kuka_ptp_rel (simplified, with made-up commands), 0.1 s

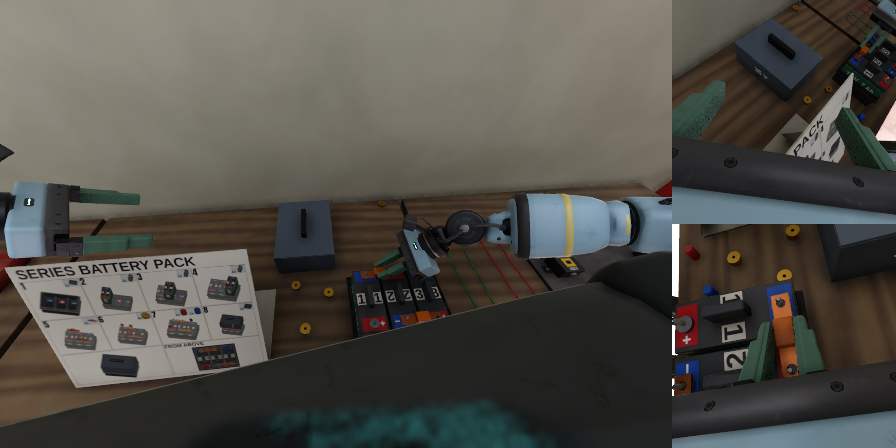R joints 98 68 -115 120 -67 29 -57, 368 -188 126, 9 71 -70, 99 -11 1, 20. L joints 47 68 -20 118 -74 64 -30, 446 259 335, 36 -74 -57, -90 -43 -1, 110. Torso joints 494. Base. Camera 121 -17 615, 64 -14 -75, -22 -98 0

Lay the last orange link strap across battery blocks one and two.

R: GRIP(30.8)
